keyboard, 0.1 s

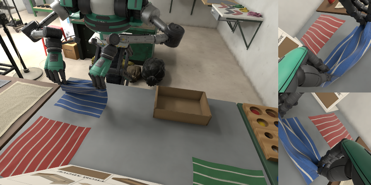R -346 458 607, -1 100 0, 20 0 -98, 0, tips 16 37 126, 22 52 126, 4 52 126, -13 47 121, -28 49 109. L -171 459 584, 0 100 -1, 53 1 85, 0, tips 15 -40 126, 21 -52 126, 3 -51 126, -13 -47 121, -28 -49 109. Base. Camera 1357, 3 65 76, 100 -5 0

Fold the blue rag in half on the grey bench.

R> r1
